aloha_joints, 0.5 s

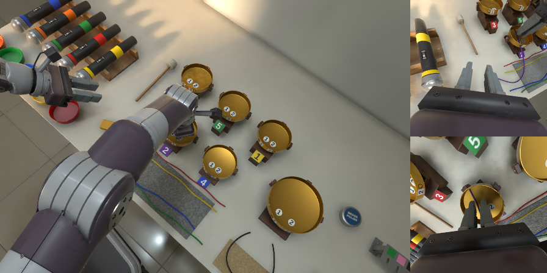R joints -20 91 -16 50 6 42 -134, 628 38 64, 17 14 -97, -48 -85 -21, 13. L joints 27 31 57 84 124 44 10, 502 265 109, 70 -30 -65, -39 -92 1, 30. Torso joints 786. Camera 401 -199 749, 34 22 -91, 71 -69 10
[0.463, 0.542, 0.987, 1.463, 2.161, 0.774, 0.170, 0.32, -0.353, 1.588, -0.274, 0.880, 0.107, 0.733, -2.336, 0.14, 0.786]

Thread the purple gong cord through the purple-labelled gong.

[0.464, 0.541, 0.987, 1.463, 2.161, 0.775, 0.170, 0.32, -0.391, 1.468, -0.263, 1.024, 0.032, 0.734, -2.318, 0.14, 0.786]
